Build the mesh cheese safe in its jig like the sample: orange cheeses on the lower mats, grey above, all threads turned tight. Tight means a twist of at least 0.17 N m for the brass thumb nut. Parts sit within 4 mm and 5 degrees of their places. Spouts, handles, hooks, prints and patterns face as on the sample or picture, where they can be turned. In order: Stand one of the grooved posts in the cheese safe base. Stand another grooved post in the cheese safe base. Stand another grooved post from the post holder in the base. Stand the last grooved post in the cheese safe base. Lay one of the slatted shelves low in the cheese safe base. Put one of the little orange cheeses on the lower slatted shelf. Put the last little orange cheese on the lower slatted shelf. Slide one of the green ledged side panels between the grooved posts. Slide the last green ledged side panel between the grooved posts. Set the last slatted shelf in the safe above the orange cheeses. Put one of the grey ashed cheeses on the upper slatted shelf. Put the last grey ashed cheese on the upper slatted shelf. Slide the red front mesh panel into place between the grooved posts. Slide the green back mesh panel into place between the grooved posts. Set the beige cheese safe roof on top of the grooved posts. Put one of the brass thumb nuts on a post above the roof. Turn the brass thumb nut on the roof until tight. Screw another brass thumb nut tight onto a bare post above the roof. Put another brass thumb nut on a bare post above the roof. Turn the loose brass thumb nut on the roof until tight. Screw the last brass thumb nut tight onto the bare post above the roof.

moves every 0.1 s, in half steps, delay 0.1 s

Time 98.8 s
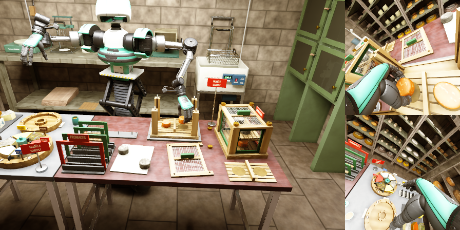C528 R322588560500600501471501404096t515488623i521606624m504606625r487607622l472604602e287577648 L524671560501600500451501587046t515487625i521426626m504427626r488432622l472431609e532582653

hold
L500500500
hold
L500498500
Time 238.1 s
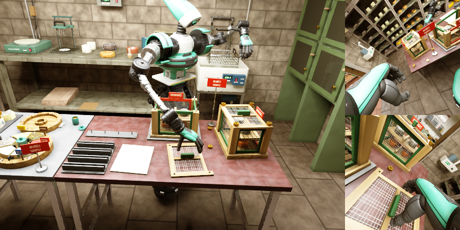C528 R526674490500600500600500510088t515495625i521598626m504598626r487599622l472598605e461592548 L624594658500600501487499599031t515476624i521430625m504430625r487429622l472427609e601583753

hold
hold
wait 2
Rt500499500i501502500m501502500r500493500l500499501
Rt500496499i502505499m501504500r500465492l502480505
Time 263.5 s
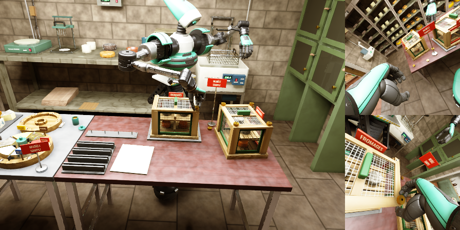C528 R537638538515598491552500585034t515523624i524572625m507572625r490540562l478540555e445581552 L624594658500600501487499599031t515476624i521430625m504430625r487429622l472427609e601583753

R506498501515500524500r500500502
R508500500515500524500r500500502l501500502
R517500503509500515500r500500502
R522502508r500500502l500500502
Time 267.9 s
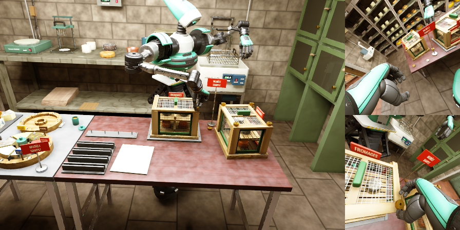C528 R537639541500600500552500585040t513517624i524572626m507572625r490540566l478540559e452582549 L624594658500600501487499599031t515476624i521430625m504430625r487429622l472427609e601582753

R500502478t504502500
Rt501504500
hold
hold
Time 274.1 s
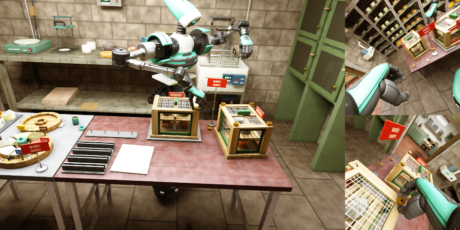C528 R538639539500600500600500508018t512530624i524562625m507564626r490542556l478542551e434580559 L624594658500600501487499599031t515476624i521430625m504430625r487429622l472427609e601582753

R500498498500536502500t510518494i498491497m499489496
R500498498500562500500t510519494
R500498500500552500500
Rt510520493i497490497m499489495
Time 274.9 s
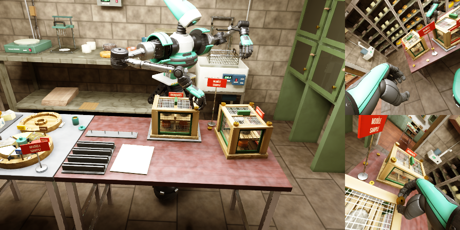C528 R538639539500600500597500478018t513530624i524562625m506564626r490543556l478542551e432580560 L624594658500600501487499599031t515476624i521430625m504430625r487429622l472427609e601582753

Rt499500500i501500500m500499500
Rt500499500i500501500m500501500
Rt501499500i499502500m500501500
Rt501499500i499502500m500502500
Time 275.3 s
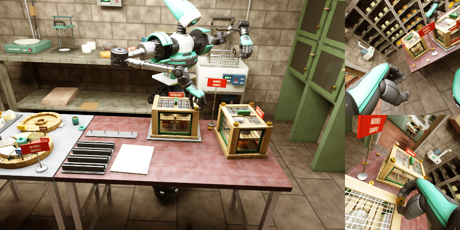C528 R538639539500600500597500477023t512527624i524564626m506565626r490543556l478542551e432580560 L624594658500600501487499599031t515476624i521430625m504430625r487429622l472427609e601582753

Rt501498500i500502500m500503500
Rt501494499i500508499m500506499r500498503l501498502
Rt502495500i499508499r500497504l500499503
Ri499505500r500498507l501498506
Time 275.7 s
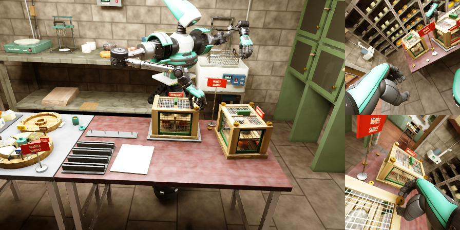C528 R538639539500600500597500477033t513523624i524571625m506571625r490541559l478541553e432580560 L624594658500600501487499599031t515476624i521430625m504430625r487429622l472427609e601582753

Ri500501500l500499504
Rt501500500r500500504
Ri500499500r500500502l500500502
Rr500500502l501499502
Rl500500502
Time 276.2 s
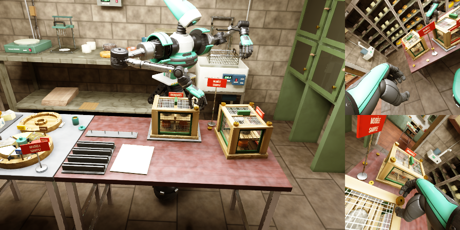C528 R538639539500600500597500477035t515522624i524571625m506572625r490540565l479539558e432580560 L624594658500600501487499599031t515476624i521430625m504430625r487429622l472427609e601582753

Rr500500501l500500501
Rl500500501
hold
hold
hold
R500500500
R498502500
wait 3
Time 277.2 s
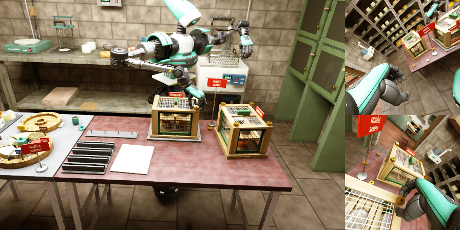C528 R537639539500600500597500477034t515522624i524571625m506571625r490540566l478539560e432580561 L624594658500600501487499599031t515476624i521430625m504430625r487429622l472427609e601582753

Rt500505500i500495500m500495500
Rt500510500i500489500m500489500
Rt500505499i500498499m500498499
Rt501517496i499493498m499493497r500500498l500500498
Rt503529489i498486495m499487494r500500497l501500497
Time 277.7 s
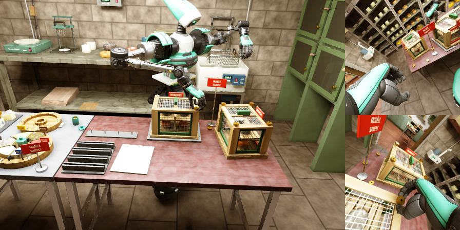C528 R537639539500600500597500477021t515529624i524566625m506566624r490540565l478539559e432580561 L624594658500600501487499599031t515476624i521430625m504430625r487429622l472427609e601582753

Rt505536483i497481493m499483492r500500497
Rr500500497l501501497
Rt505536483i497480493m500481492r500500497
Rr500500497l500500498
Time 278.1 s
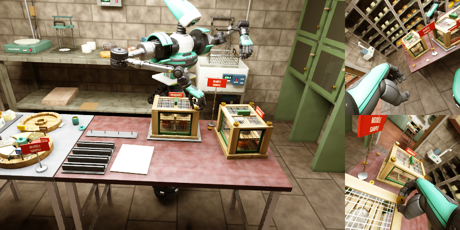C528 R537639539500600500597500477018t514532623i523565625m506564624r490540561l479540555e432580561 L624594658500600501487499599031t515476624i521430625m504430625r487429622l472427609e601582753

Rr500500497l500500498
R500500500500520502500m498482492l500500498
R500500502500552502500t505534483i497482493m498483492r500501497l500501498
R500500502500580502500t505532485i497483494m499484493l500501498
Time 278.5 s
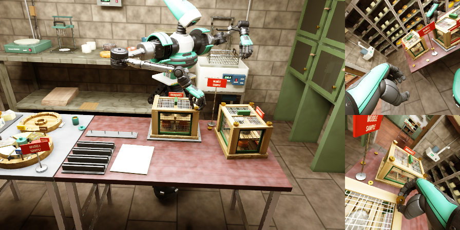C528 R537639539499600501593501463017t512532623i525563625m506564624r490540558l479540553e432580560 L624594658500600501487499599031t515476624i521430625m504430625r487429622l472427609e601582754

R500500500500594500500t508531486i497484494
R502500500498586498500t511529487m499484493r499501499l500501499
R502498498498554498500t514528488i496486495
R499498496t515527489i496489496r500502499
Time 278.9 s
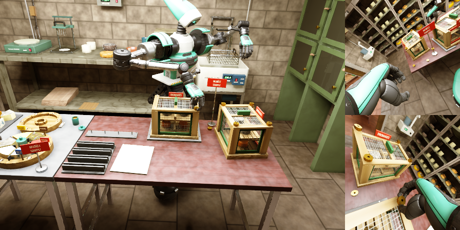C528 R538639540500600500561500421016t507532623i525561624m506565625r490542557l478541551e437581557 L624594658500600501487499599031t515476624i521430625m504430625r487429622l472427609e601582754

Rt516527489m499484493
Rt517527489r500501499
Rt515523492i497491497m499486494
Rt506510498i499496499m499494498
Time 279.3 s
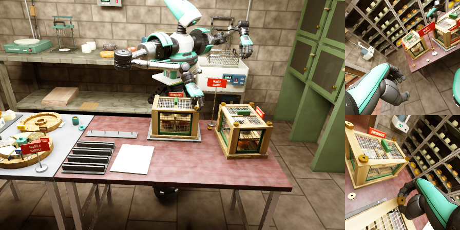C528 R538639540500600500560500420017t508532623i525562625m506565625r490543556l478542551e437581557 L624594658500600500487499599031t515476624i521430625m504430625r487429622l472427609e601582754

Rt499500500i500500499m500501500
Rt499499500i500501500
Rt500499499i500502500m500502500
Rt500499499i500502500m500502500
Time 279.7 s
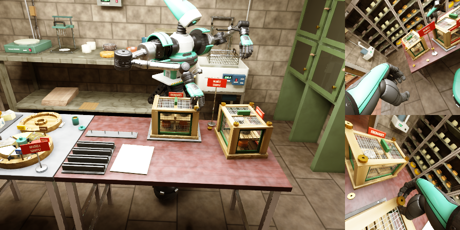C528 R538639539500600500560500420021t507529623i525564625m506566625r490543556l478542551e437581557 L624594658500600501487499599031t515476624i521430625m504430625r487429622l472427609e601582753

Rt500496500i500504500m500505500r500500501
Rt504492501i499508500m500505500r500500503l500499501
Rt506494501m500503500r500499503l501498505
Rt506497501i499503501r500498507l500499504
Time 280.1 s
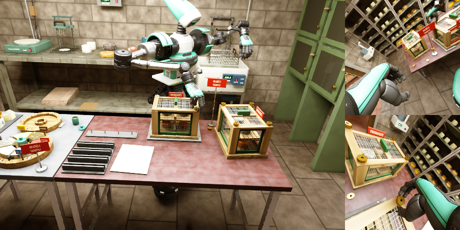C528 R538639539500600500560500420034t511523624i525571625m506572625r490542558l478540553e437581557 L624594658500600501487499599031t515476624i521430625m504430625r487429622l472427609e601582753

Rr500499504l500499503
Rr500500504l500500502
Rt501500500r500500502
Rt501500500r500500502l501500502
Rr500500502
Rl500500502
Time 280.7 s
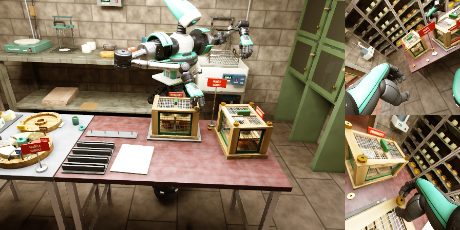C528 R538639539500600500560500420034t514522624i524571626m506572625r490541565l479539558e437581557 L624594658500600501487499599031t515476624i521430625m504430625r487429622l472427609e601582753

Rr500499501
Rr500499501
Rt501504500i500495500m500496500l501500501
Rt501509500i500494500m500490500
Rt500510500i500494500m500490500
Rt500503500i499494500m500495500
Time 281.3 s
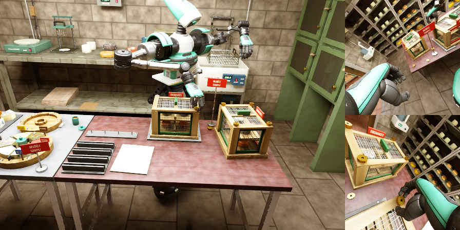C528 R538639539500600500560500420023t515528624i524566626m506565625r490540566l479539559e437581557 L624594658500600501487499599031t515476624i521430625m504430625r487429622l472427609e601582753

Rt500503499i499497499m500498499
Rt502519493i498490496m500491495r500500498l500500498
Rt504533486i498484494m499485492r500500497
Rt503528489i498487495m499487494r500500497l500500497
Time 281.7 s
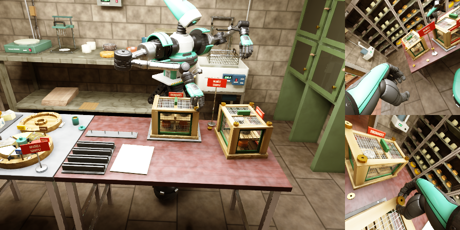C528 R538639539500600500560500420019t514530624i524564625m506563624r490540565l479540558e437581557 L624594658500600501487499599031t515476624i521430625m504430625r487429622l472427609e601582753

Rt504529488i498485495m499486494r500500497
R500498500t505532486i497483494m500484493r500500497l501500498
Rt506536483i497481493m500482492r500500497l501501498
Rt506537482i496481493m500481491r500500497l500501498
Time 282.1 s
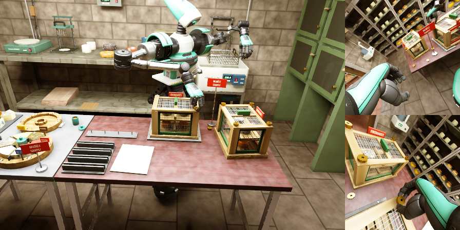C528 R538639539500600500560500420018t514531624i525563625m506563625r490540561l479540555e437581557 L624594658500600501487499599031t515476624i521430625m504430625r487429622l472427609e601582753

R500498500500514500500t506536483m499482491r500500497l500500498
R500500502500550500500t505534485i496483494m498483492l500500498
R502500502500582502500t505531487i497484494m497484493r500501498l500501498
R502500502500598500500t507530487m499485493l500501498
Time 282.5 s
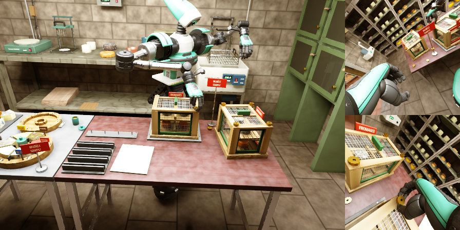C528 R538639539500600501534501406017t511531623i525563625m506563625r491540558l479541553e444583553 L624594658500600501487499599031t515476624i521430625m504430625r487429622l472427609e601582754

R500498500500588500500t510528489i496486495m500485494r499501499
R498498500500552502500t512527490i496489496m500485494r499501499l500501499
Rt515525491i496490497
Rt517524491i497491497r500501499
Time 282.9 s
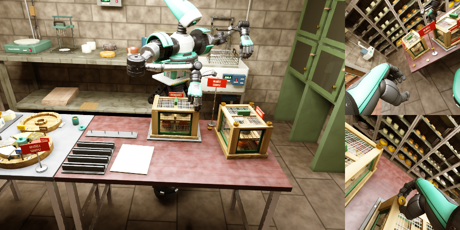C528 R538639539500600500495500400016t507532623i524561625m507565625r490542557l478542551e455586548 L625594658500600501487499599031t515476624i521430625m504430625r487429622l472427609e601582753

R496498501500502500500t517523492m498485494r500502499
Rt517522492i497491497
Rm499486494
Rt513519494i498492497m499488495
